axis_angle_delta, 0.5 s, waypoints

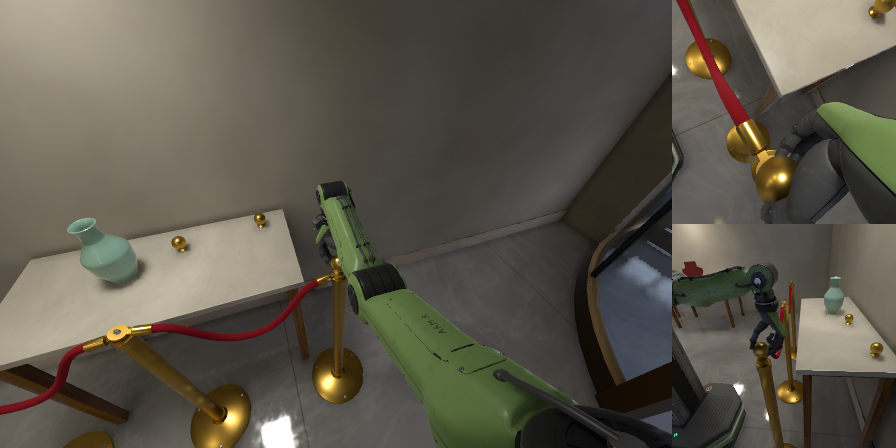R 606 -171 946, -51 -32 -80, 67 43 -61, 44, tips 16 16 124, 24 74 125, 6 74 126, -10 42 56. Base. Camera 131 -23 1546, 71 -21 -67, -28 -96 0

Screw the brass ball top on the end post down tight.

position: -0.1 -0.4 0.0; rotation: -0.04 -0.02 -1.00 67.8; gripper: 2.9; thumb: 0.1 1.5 -0.2; index: -0.1 -0.9 -0.2; middle: 0.0 -0.9 -0.3; ring: 0.0 0.0 0.1
base: 0.0 0.0 0.0
